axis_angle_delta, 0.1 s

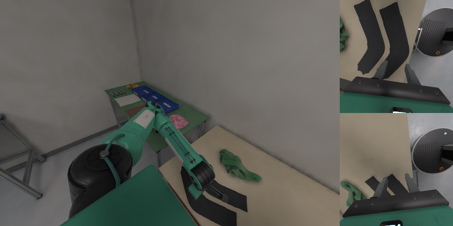R 377 -80 945, 17 0 -99, -99 0 -17, 50. L 374 168 949, 17 0 -99, -99 0 -17, 50. Base. Head 52 34. Camera 110 72 1581, 51 64 -57, 78 -62 0

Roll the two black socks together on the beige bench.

right position: 0.0 -0.1 0.0; rotation: 0.99 0.14 0.05 0.1
left position: 0.0 -0.1 0.0; rotation: 1.00 0.02 0.02 0.1
base: 0.0 4.4 0.0
